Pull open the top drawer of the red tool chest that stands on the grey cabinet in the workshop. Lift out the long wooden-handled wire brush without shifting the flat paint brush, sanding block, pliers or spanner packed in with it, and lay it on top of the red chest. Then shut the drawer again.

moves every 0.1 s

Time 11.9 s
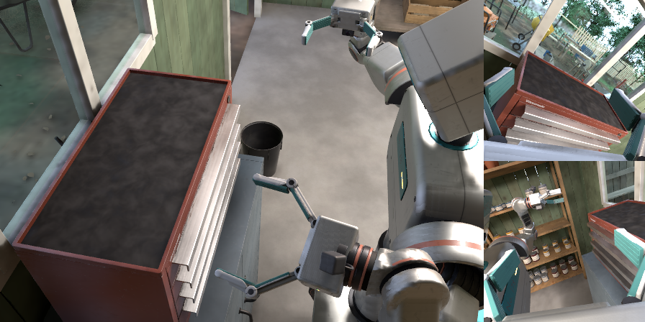C547 R559645477459507409409505541144e609710580 L501645349410507543536458583144e561707270

L500500500500500500496
L501501500501501499500
L502503501503503497485
L504507501505505493500
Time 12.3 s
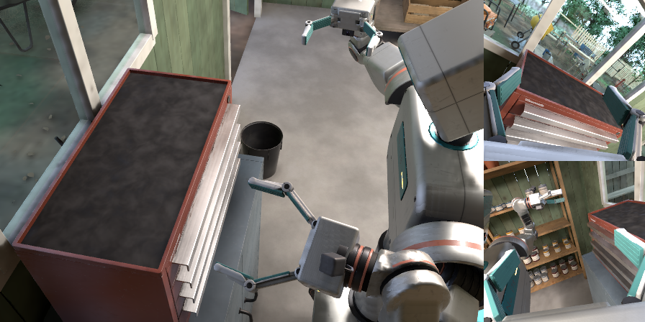C547 R559645477459507409409505541144e609710580 L502645349411507544537457582128e560708270

L505510502508508489488
L506513502510510486500
L507515502512511484488
L508517503513512483500
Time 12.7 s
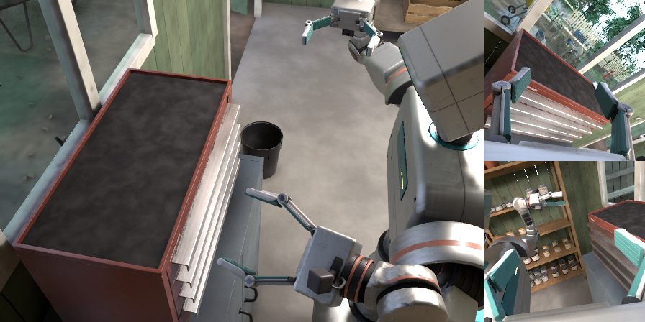C547 R559645477459507409409505541144e609710580 L503649350417514553538444574104e558712272

L509517503514512482489
L509517503514513482500
L509517503514513482489
L508517503514513482500
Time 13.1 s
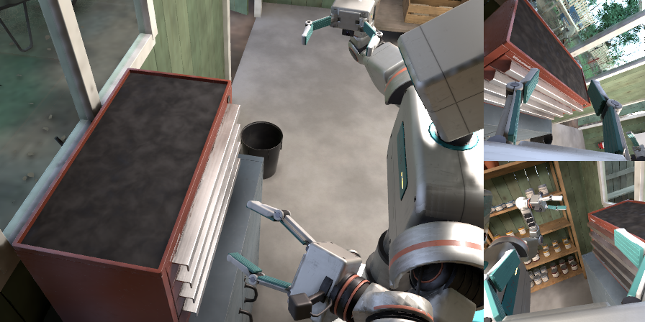C547 R559645477459507409409506541144e609710580 L507655351430520568534425556082e554720276

L507518503513513482490
L505519503513513482500
L504521503513513482491
L502523503514513482500
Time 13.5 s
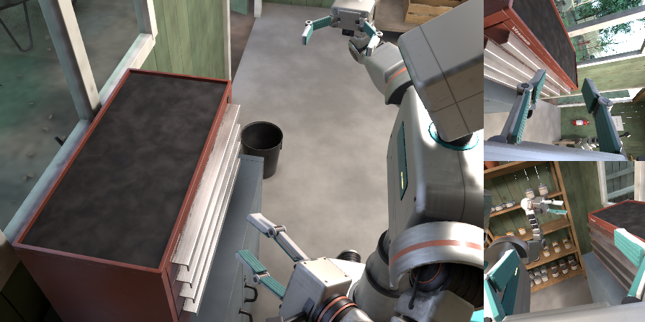C547 R559645477459507409409505541144e609710580 L508661352445521581524412540062e552728282

L499525503514513482492
L496528503514513482500e498535525
L491531503513513482497e500535526
L484536503513513482500
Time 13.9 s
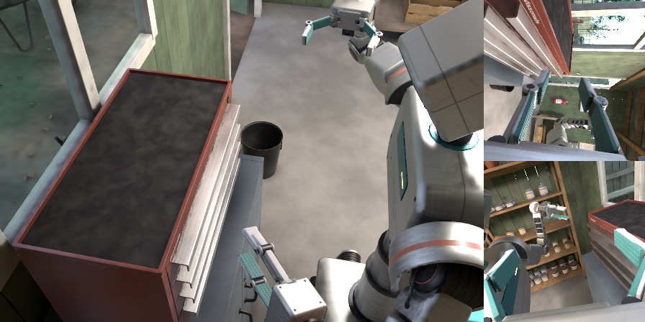C547 R559645477459507409409506541144e609710580 L507670352461517590511403523050e552739289

L476543503513512483500
L467549504513512483500
L460553504512511484500
L457550508510509487500e503522522
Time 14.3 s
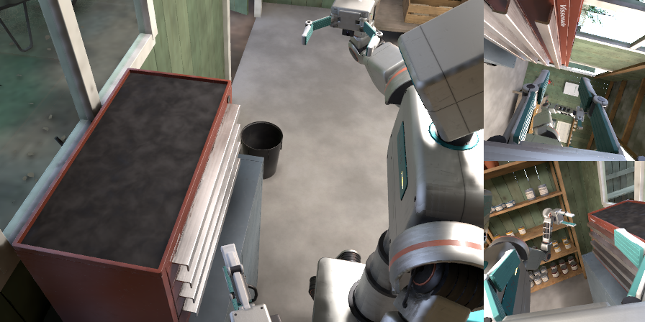C547 R559645477459507409409505541144e610710580 L498683353474510596496401510050e554750297

L456544513508507489500e496515521
L463532518505505493500
L471520519
L482510515501501498500
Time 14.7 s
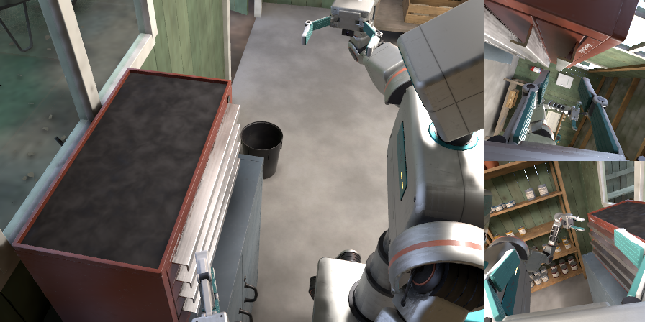C547 R559645477459507409409506541144e609710580 L485695359483505598487401503050e553754303

L491503509
hold
L499500501
hold
hold
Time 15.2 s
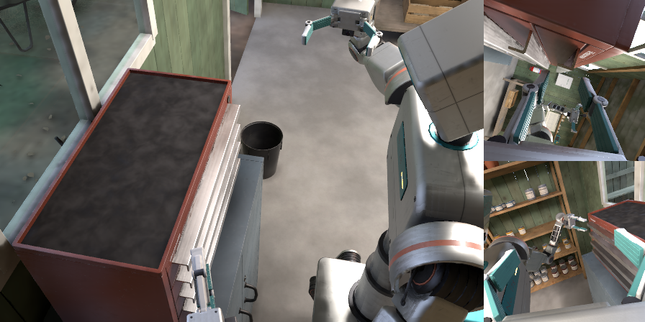C547 R559645477459507409409505541144e609710580 L484695360483505598486401503050e551754305

L497501507
L493501514
L489501522
L486501526
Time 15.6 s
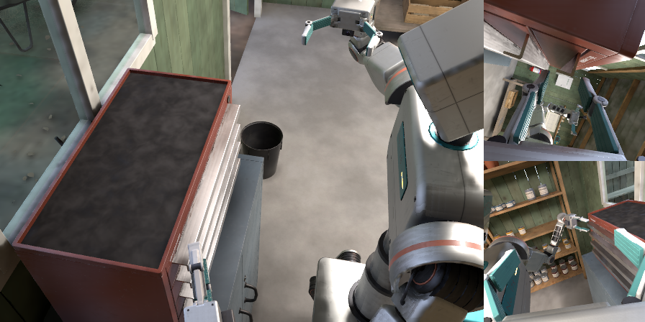C547 R559645477459507409409506541144e609710580 L481695365483505598486401503050e550754306

L487501525
L489502521
L493501513
hold
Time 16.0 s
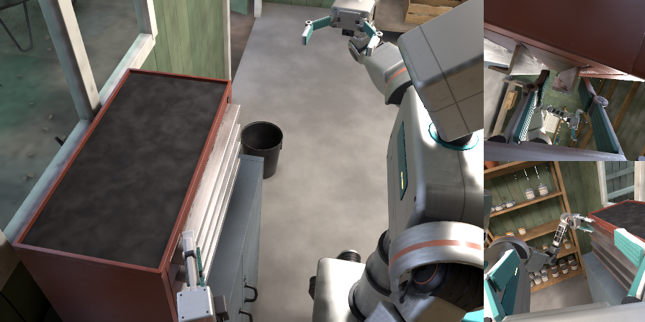C547 R559645477459507409409506541144e609710580 L478696371483505598486401503050e547754310

hold
L500500500500499500460
L500500500500499500460
L500500500500500500460
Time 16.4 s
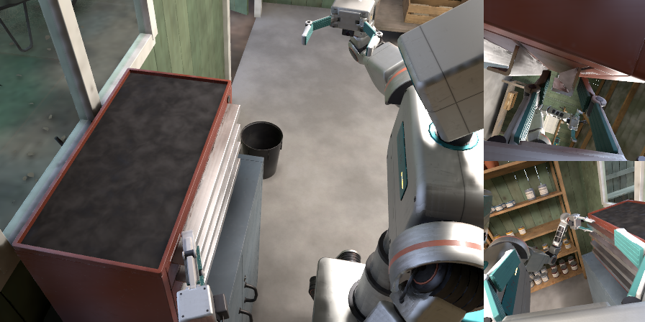C547 R559645477459507409409505541144e609710580 L478696371482505598486401503046e547754310

L500500500500500500460
L499497500500500501471
hold
L500496499e498500504
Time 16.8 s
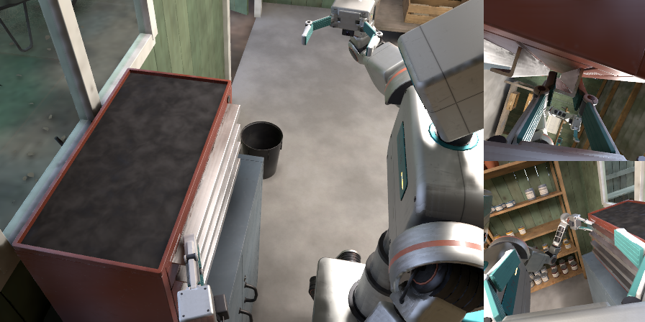C547 R559645477459507409409505541144e609710580 L478697371482506598488401504026e547754310

L506496498
L515496496
L530496493502500498500
L545496490
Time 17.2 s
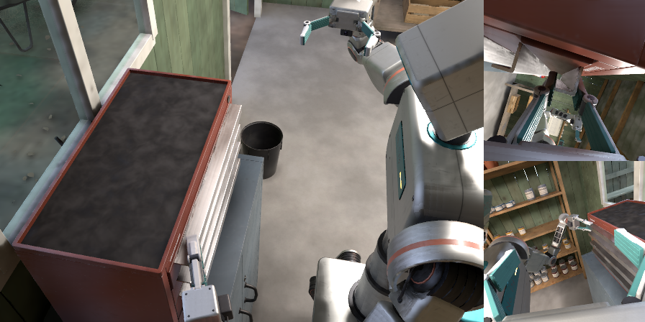C547 R558646478459507409409506541144e610710580 L481697371481506598489401504025e549755310

L561496486e530519494
L568496485e533520495
L566496485e533518497
L565496486e533516498
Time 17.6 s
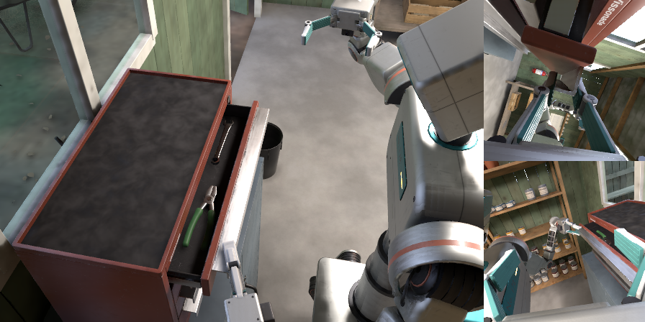C547 R558646478459507409409506541144e609710580 L500697367481506598489401504025e559762308

L567496485e533515499
L567496485e532514500
L562496486e528512501
L554496488e523510502
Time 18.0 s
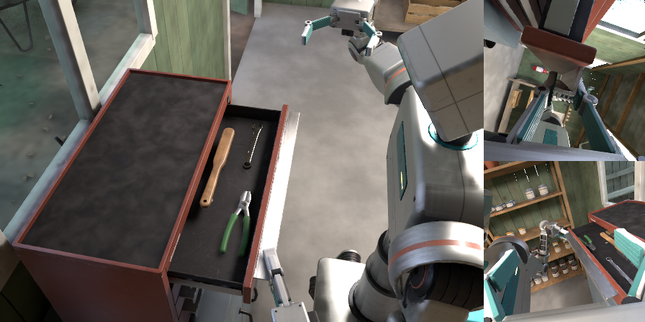C547 R559645478459507409409506541144e609710580 L520697363480506598489401504025e570767308

L543496490e517507502
L532496492e511505502
L519496495
hold
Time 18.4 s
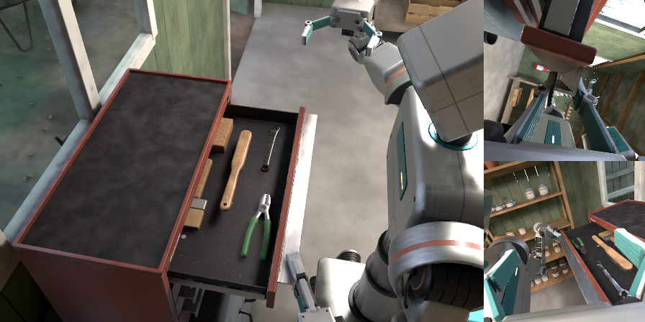C547 R559645477459507409409506541144e609710580 L530697361481506598489401504025e576769309

hold
L503496498
hold
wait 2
R494504496503499499493
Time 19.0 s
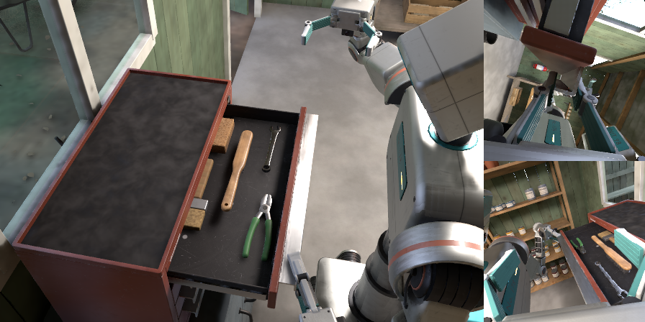C547 R559645477459507409409506541144e609710580 L530697361481506598489401504025e576769309

R486509491506498499477
R473516483511496497500
R463523476516495496471
R453528471520494495500
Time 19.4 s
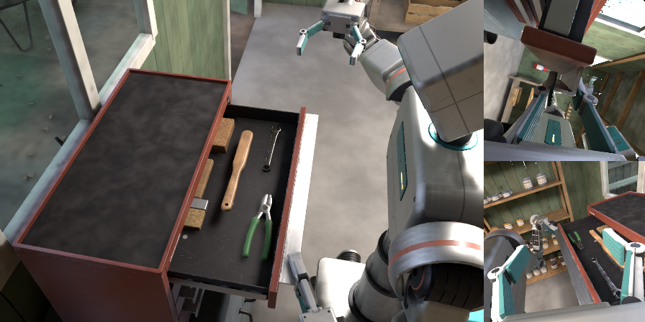C547 R553648474462514409408505539117e602704579 L530697361481506598489401504025e576769309

R448532468522493495477
R444534466524493495500
R443535465524493495477
R443535465525493495500
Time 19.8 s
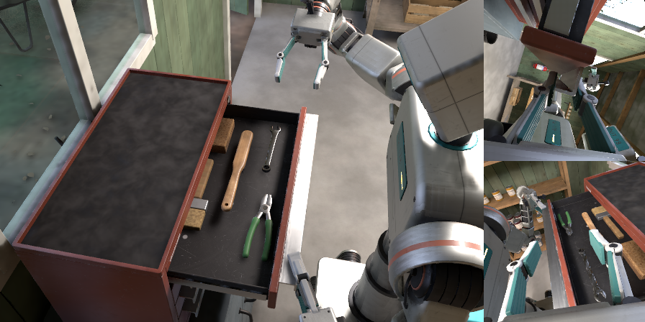C547 R534659463472540413405501531072e582694571 L530697361481506598489401504025e576769309

R443535466525494494478
R444535467524494495500
R445536468523494495492
R451538472518495497500
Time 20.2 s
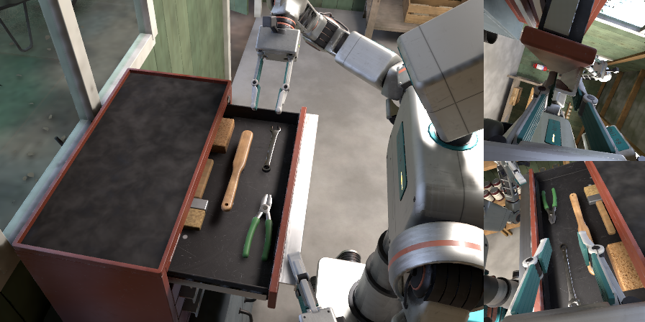C547 R516670453482563424403501523045e564683557 L530697361481506598489401504025e576769309

R458538478513497498500
R469534485508499499500
R478526491
R488516495
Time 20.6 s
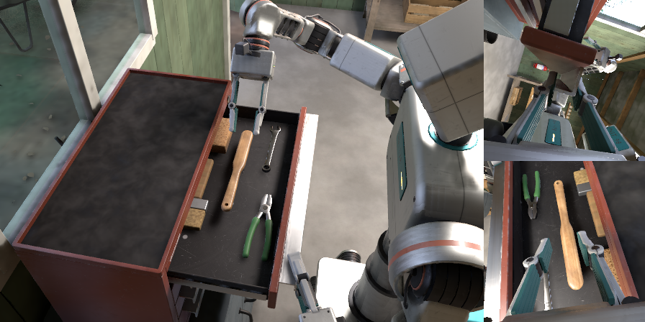C547 R505680447486572432402500520045e557680548 L530697361481506598489401504025e576769309

hold
R499503499
hold
hold
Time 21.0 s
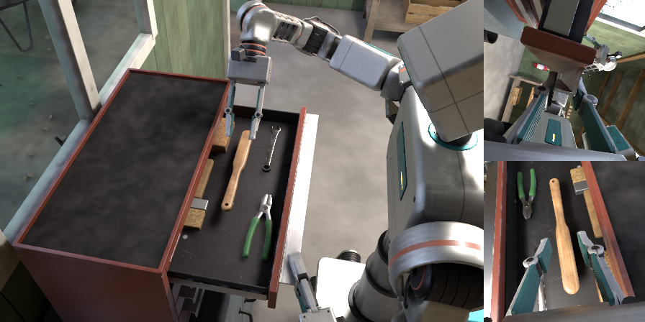C547 R503684446486572432402500521045e556681547 L530697361481506598489401504025e576769309

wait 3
R502499501
hold
hold
R501499500
hold
hold
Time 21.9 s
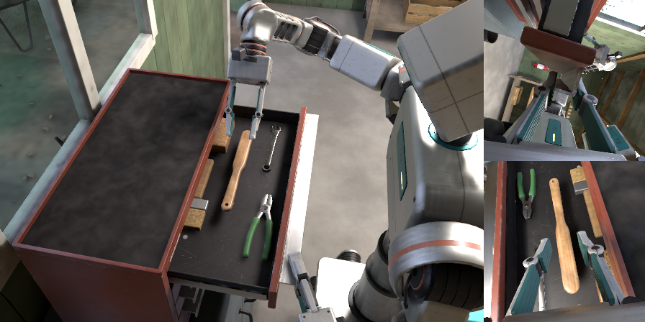C547 R503683446486572432402500521045e556681547 L530697361482506598489401504025e576769309

R501507495
R500515491
R500524485500499500500
R499529483
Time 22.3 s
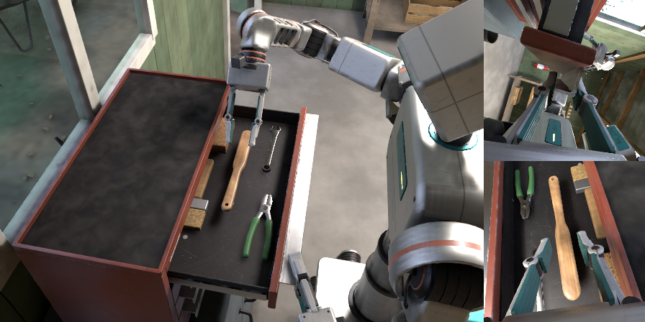C547 R503688443486572432402500520045e556683547 L530697361482506598489401504025e576769309

R499528483
R499524486
R500516491
hold
